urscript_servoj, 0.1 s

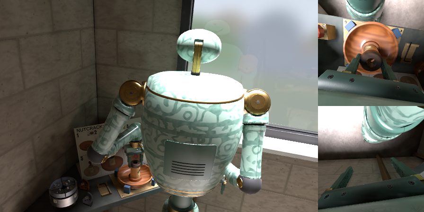R joints -25 4 -19 109 25 -98 49, 179 -157 38, 0 1 -100, 0 100 1, 110. L joints -15 29 -15 119 62 -116 94, 233 265 115, -4 -2 -100, -49 87 0, 56. Torso joints 505. Base. Camera -941 53 953, 92 8 -38, 11 -99 5
servoj([-0.4437, 0.0617, -0.3232, 1.8962, 0.4349, -1.7118, 0.8520]) # right
rq_move(0) # right
servoj([-0.2676, 0.5036, -0.2675, 2.0817, 1.0891, -2.0330, 1.6451]) # left
rq_move(126) # left
set_torso([0.505])
set_base([0.000, 0.000, 0.0000])

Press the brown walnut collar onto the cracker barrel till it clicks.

servoj([-0.4413, 0.0589, -0.3234, 1.8954, 0.4346, -1.7164, 0.8533]) # right
servoj([-0.2648, 0.4986, -0.2777, 2.0421, 1.0556, -1.9886, 1.6112]) # left
rq_move(161) # left
set_base([0.000, 0.000, -0.0006])
